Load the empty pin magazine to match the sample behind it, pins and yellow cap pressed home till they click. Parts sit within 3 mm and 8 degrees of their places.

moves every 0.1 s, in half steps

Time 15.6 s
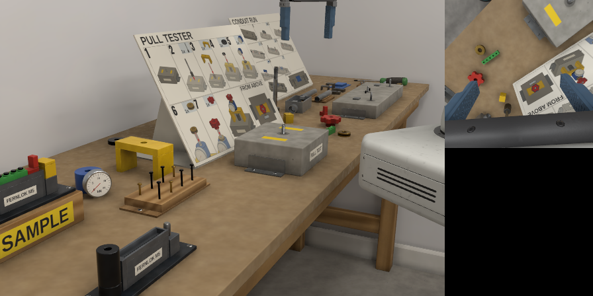C516 R551529579500600500411500455110e601426513

R500500500500500500460
R505504504500508500460
R510510510500520500460
R521528517500532500460
R527552525500538500460
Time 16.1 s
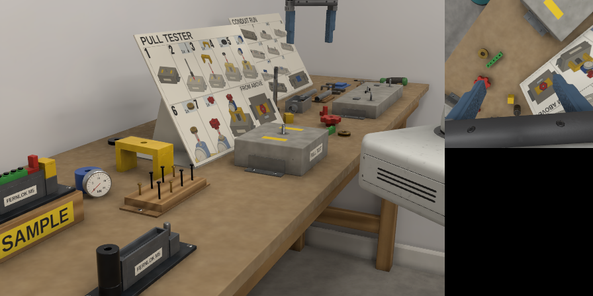C516 R554533582500600500405500470086e601427515

R532570528500542500460
R533574530500542500460
R535574529500542500460
R533574530500542500460
R534576532502542499500
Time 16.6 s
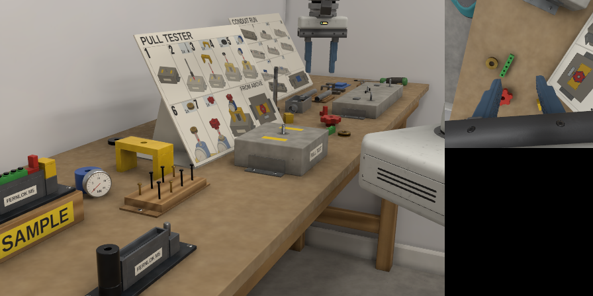C516 R563552589500600500400500506041e598431527

R533576530502540499500
R531576527500540500500
R527576525500542500500
R522578518500542500500
R515578513502540499500
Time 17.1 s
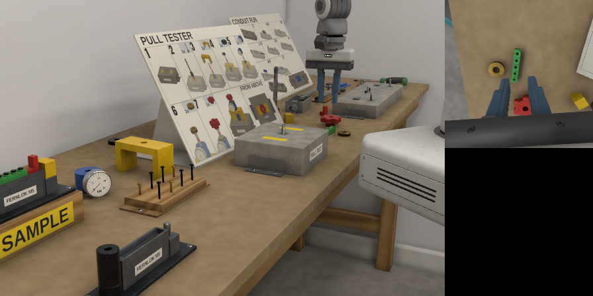C516 R569571595500600499409500541023e594439541

R509570508502536499500
R505558506501528502500
R502536503501518502500
R503516500
hold
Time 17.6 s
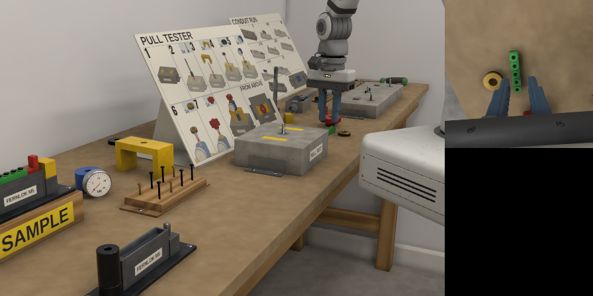C516 R570582596500600500417500556023e592445549

hold
R499500498500500500505
R500512493
R500524490
R501530492
R502526496
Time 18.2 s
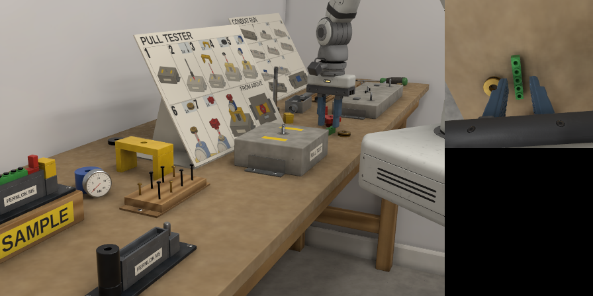C516 R570586595500600500417500556028e591447551

R500516497
hold
R500500500
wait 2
R500500500500500500472
hold
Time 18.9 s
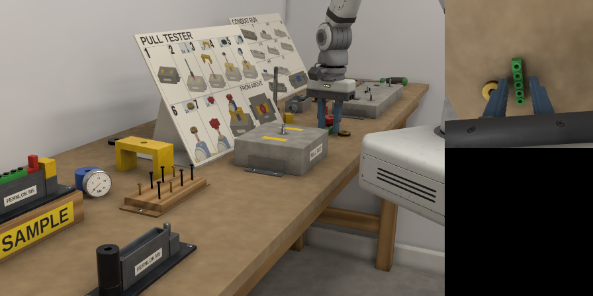C516 R571588595500600500417500556028e590448552

hold
hold
hold
hold
R500488500
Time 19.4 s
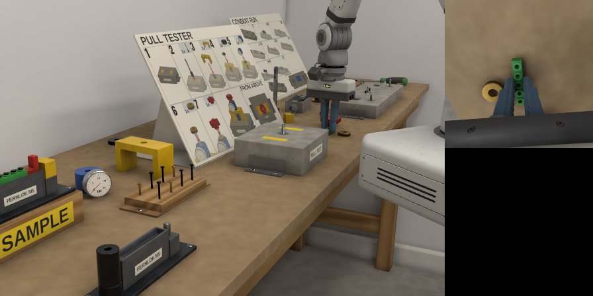C516 R570588595500600500417500556011e590448552

R500466500
R499440496500498500500
R497416487
R488410469
R479418440500498500500
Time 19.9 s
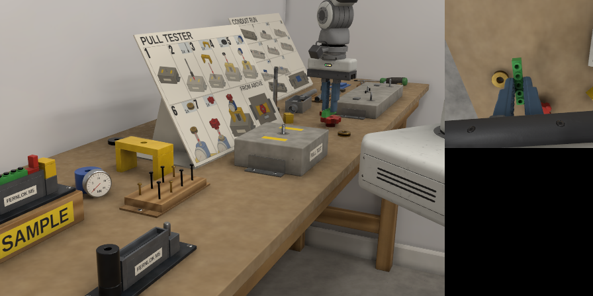C516 R570575593500600500417500556011e594439541

R470442415
R463468400499498498500
R460488392
R457498389
R459500388498498501500
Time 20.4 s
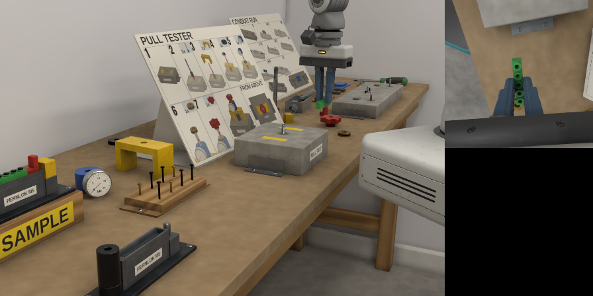C516 R560564568501600501416500555011e594431523

R459500388
R459500388500498500500
R457500389500498500500
R457502389
R459502388
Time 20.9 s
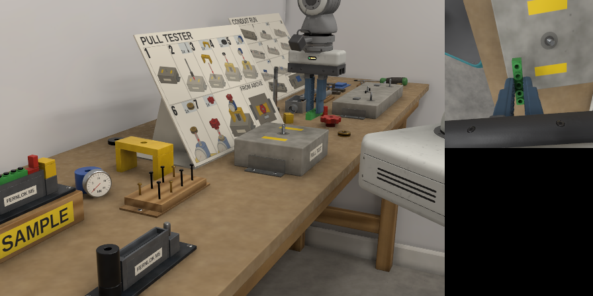C516 R550564540501600501415500553011e592428510

R459500388498498501500
R456500387
R456500387
R457502389497498500500
R457500389
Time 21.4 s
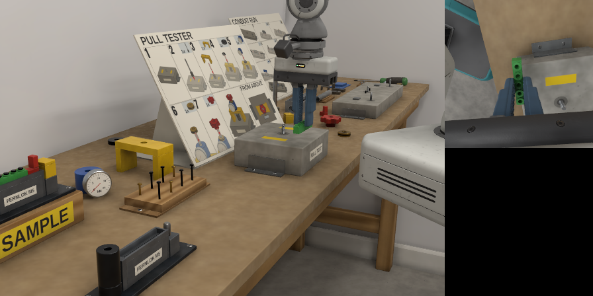C516 R540564512501600501415500552011e589427499

R454500389
R450500389498498501500
R448502391
R445502393
R441500394
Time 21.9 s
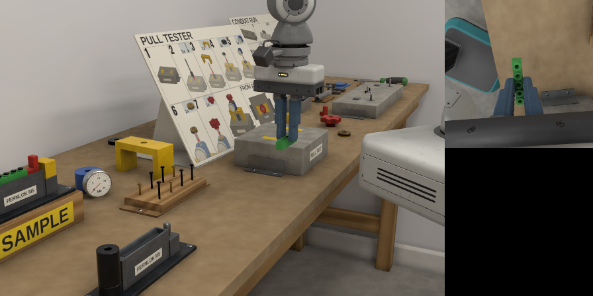C516 R528564485501600501414500551011e582430488

R439500395498498501500
R436500398
R433500400
R429500401498498501500
R427502402
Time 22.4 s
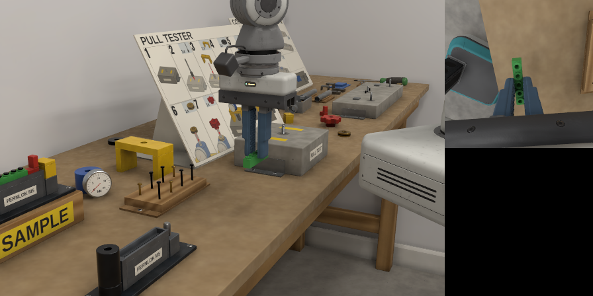C516 R512564459500600501413500550011e571436477

R425502403
R424500407499498498500
R420500410
R420500413498498501500
R420500413
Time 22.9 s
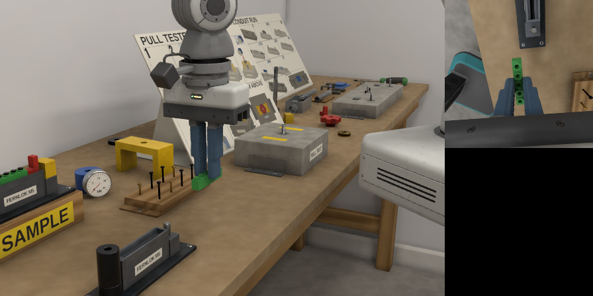C516 R493564436501600501412501548011e559447465

R420500413
R420500410500498500500
R425502416
R431506424498498501500
R447516445
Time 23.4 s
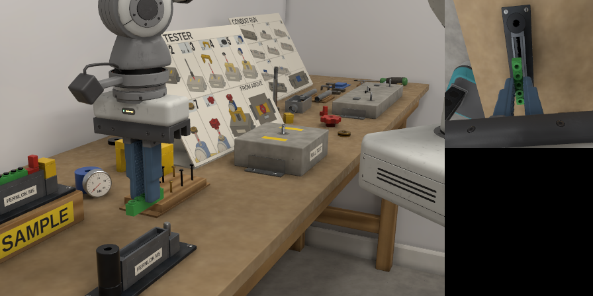C516 R474565415501600501412501547011e547464453

R469528466
R486528485
hold
hold
R501500502
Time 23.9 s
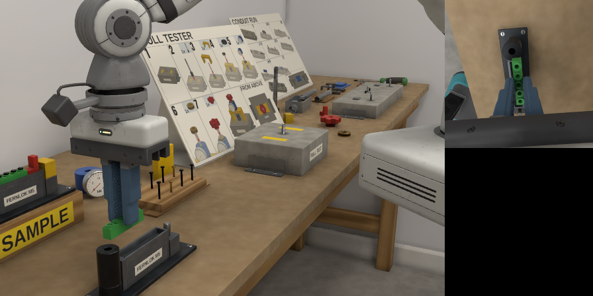C516 R470569410500600500412500547011e544470450

hold
R502502503
R514508512
R523518520499500498500
R519528518
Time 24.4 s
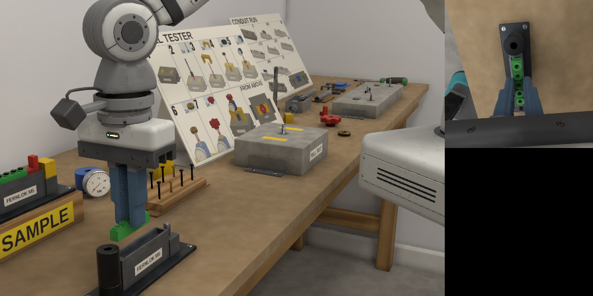C516 R471571411500600500412500547011e544468451

R507532509
R501532502
R500524500
R499514496
R498508494
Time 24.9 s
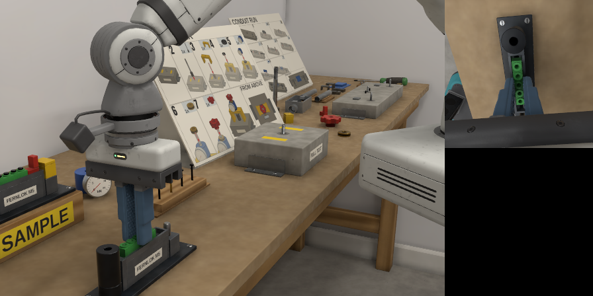C516 R473578413501600499412501547011e543471451

R498504494
hold
hold
R500500500
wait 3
R500500500500500500510
hold
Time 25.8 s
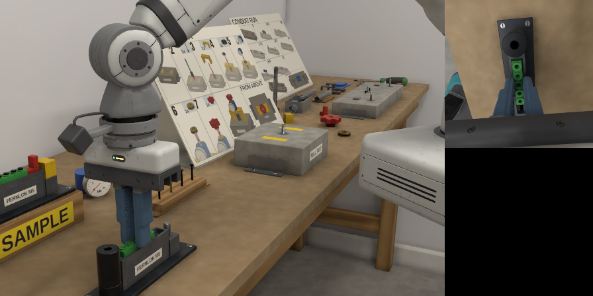C516 R473578412501600499412501547011e543471450

hold
hold
R500498500500500500497
R499484506
R500468513
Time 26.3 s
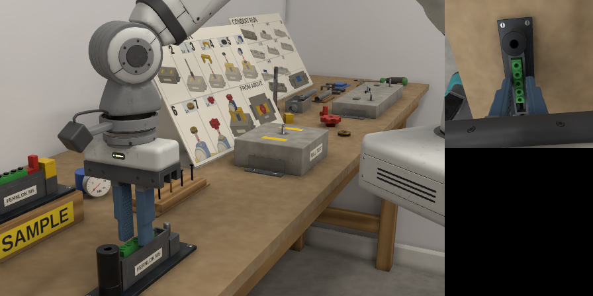C516 R473577413501600499412501547019e543471451

R499464541
R499474571
R499486600
R498492612
R498496615501500502500
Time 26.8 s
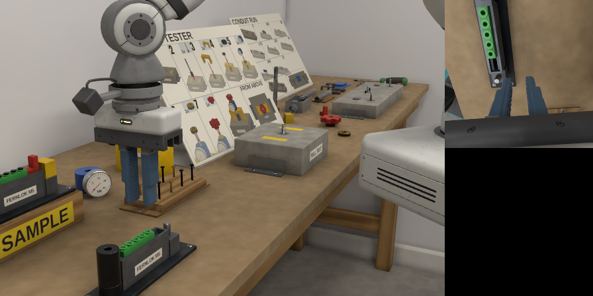C516 R472571434501600499412501547018e545462461

R498496615
R500494614
R500496614
R499496607
R499498594
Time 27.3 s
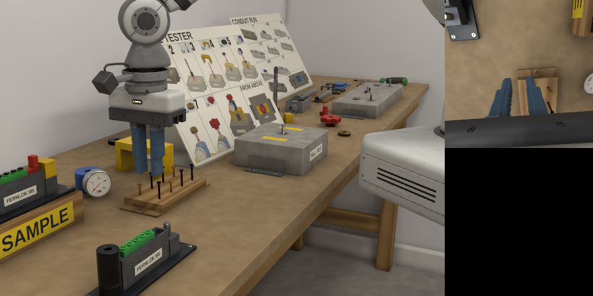C516 R472570462500600499412500547018e545456475

R498502570503500500500
R500512546
R500512523
hold
hold
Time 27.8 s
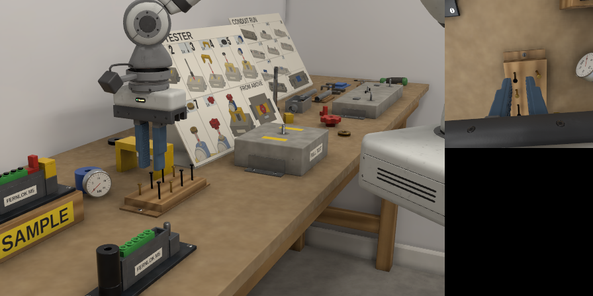C516 R472572470500600500412500547018e545456480

hold
hold
R505512504
R512524506500502500500
R513530507
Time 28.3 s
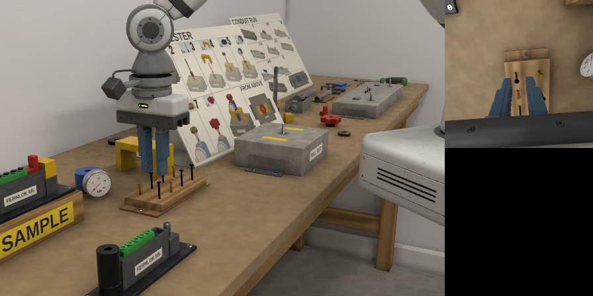C516 R473574471500600501412500547018e544456480

R510526507
R505522504
R503520500
R502512499499500498500
hold
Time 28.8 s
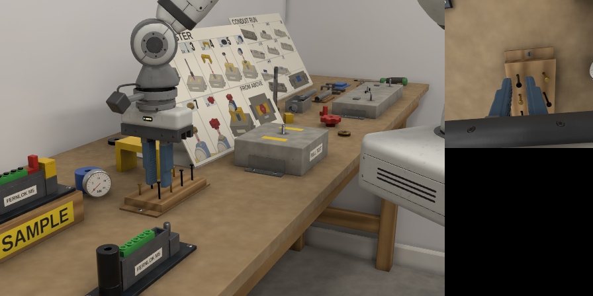C516 R474580471500600500412500548018e543458481

R500500500
R500500500500500500482
hold
hold
hold
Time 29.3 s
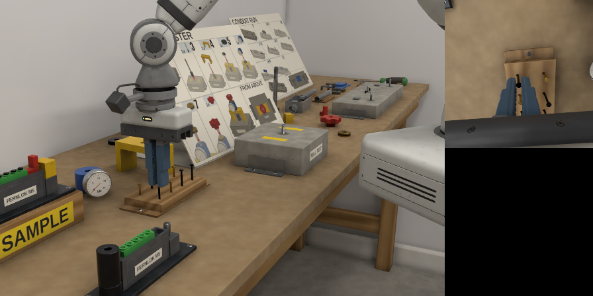C516 R474580472501600500412500548006e542458481

hold
hold
R500496500
R500478500
R500454497
R501428484
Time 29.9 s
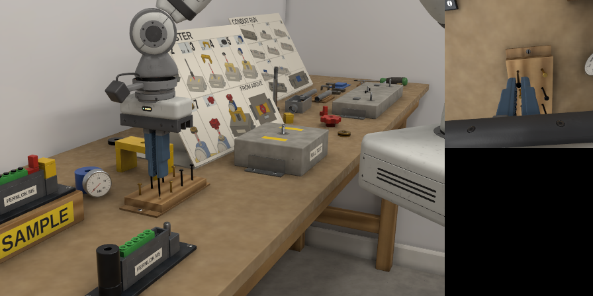C516 R474574471500600500412500548006e544456481

R498418464
R495434431
R493462402
R491484383
R490494379
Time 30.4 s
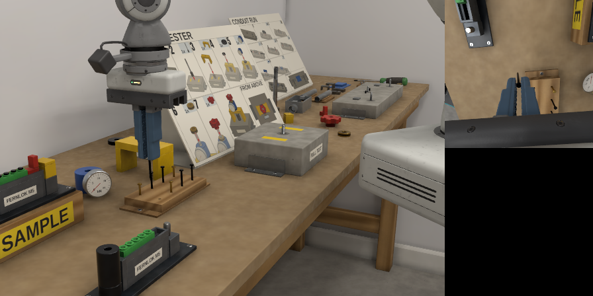C516 R473562450501600501412500548006e549453473

R491498381
R490498382
R491498381
R491498383
R491500391
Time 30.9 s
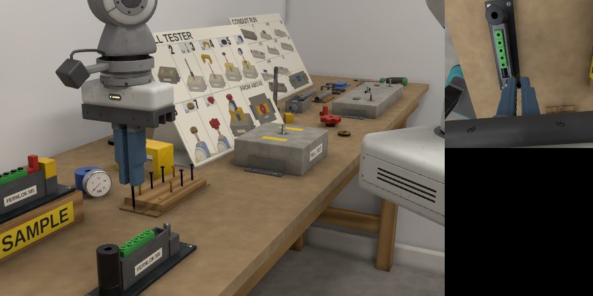C516 R470562420501600500412500548006e546462458

R492500405
R495508431
R497516457
R498516481
hold
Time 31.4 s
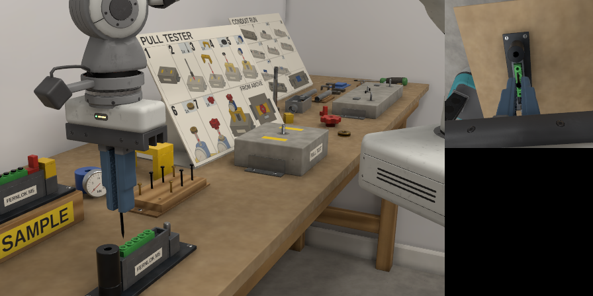C516 R469564407501600500412501548006e544470449

hold
hold
R503508500505500504500
R503516498509500505500
R503522498508500507500
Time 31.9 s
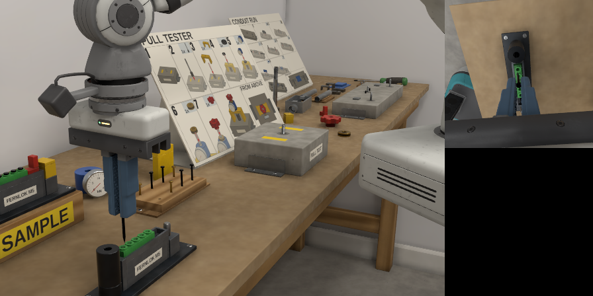C516 R470566407498600504412497548006e545470448

R500522500
R500528503
R500532500
R500536500
R500532500
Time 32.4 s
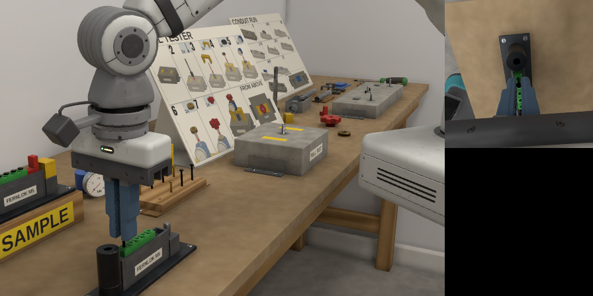C516 R470574407497600504412495548006e544473447

R500520500
R500508500
hold
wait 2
R500500500500500500510
R500498500500500500508
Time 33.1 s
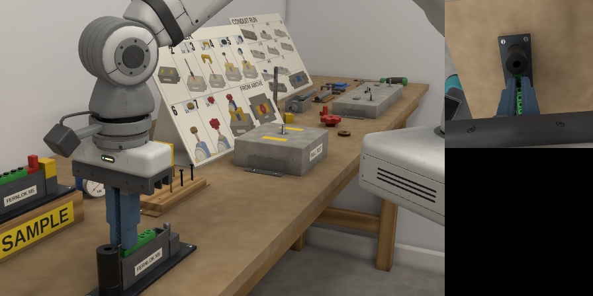C516 R470576407497600504412495548006e543474447

hold
hold
R501498502500500500504
R501486512
R505472526499500498500
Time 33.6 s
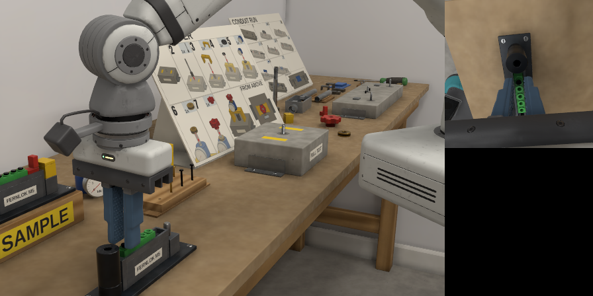C516 R470575408497600504412495548014e543473447

R510474555
R514488583
R517500603
R519500609499500498500
R520500614
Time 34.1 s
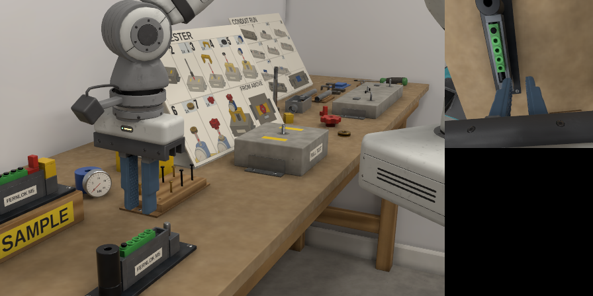C516 R473572425498600503412496548018e546462458

R520498614499500498500
R520500614
R520498614499500498500
R520500614
R520500614499500498500
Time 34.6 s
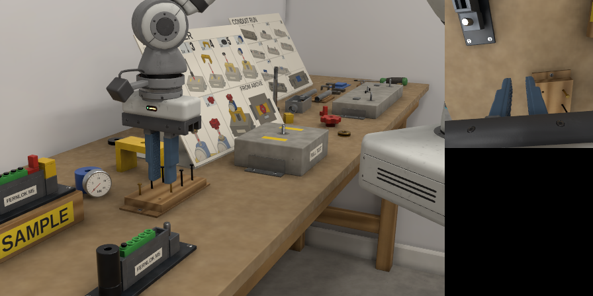C516 R478572457499600502412498548018e548453473

R518500612
R517500611499500498500
R517500601
R514504587
R510514558
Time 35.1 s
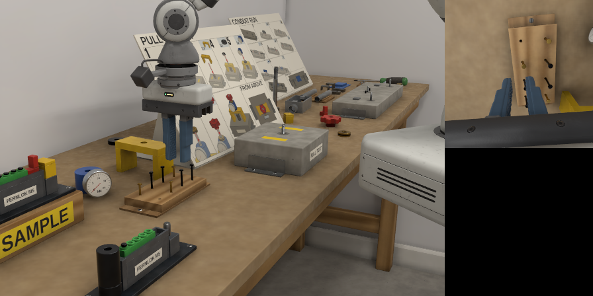C516 R482572483499600500412499548018e550449487

R506524534
R503520513
R501508504500500500500
hold
hold
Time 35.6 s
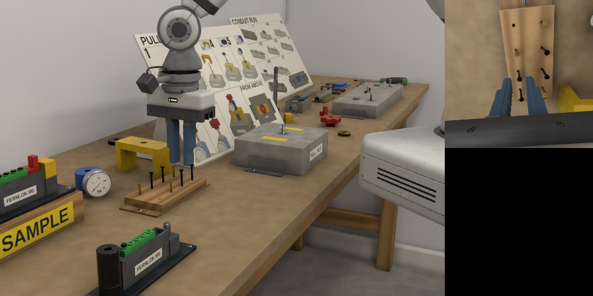C516 R483575487500600501412499548018e549450489

hold
R500508500
R500518503499498498500
R500524503
R498520501
R499510498
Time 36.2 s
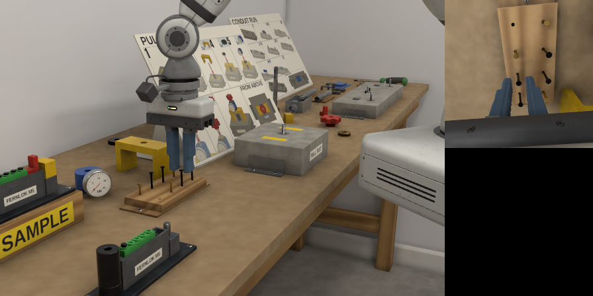C516 R483579488501600500412500547018e547453489

hold
hold
R501500502500500500482
hold
hold
hold
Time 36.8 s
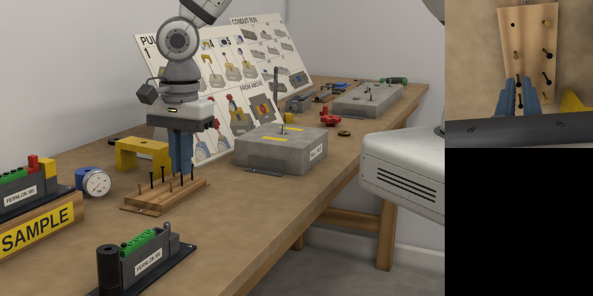C516 R483580488500600500412500547007e547453489

hold
hold
R500496500
R500480500
R500460497
R499436488
